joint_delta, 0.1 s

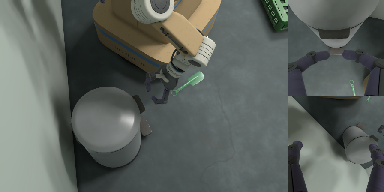R joints 163 -11 -104 73 -84 54 81, 409 -16 687, 0 0 -100, 0 100 0, 126, tips 0 -74 146, 0 74 147. L joints 119 -16 130 121 80 -39 -140, 473 279 380, 50 -28 -82, -48 -88 0, 22, tips 0 20 130, 0 -19 130. Torso joints 39. Camera 835 512 1418, -31 -22 -92, -58 82 0

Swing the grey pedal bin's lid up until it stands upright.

R500500500500500501499500 L472523556444421471537501t500500500i500500500
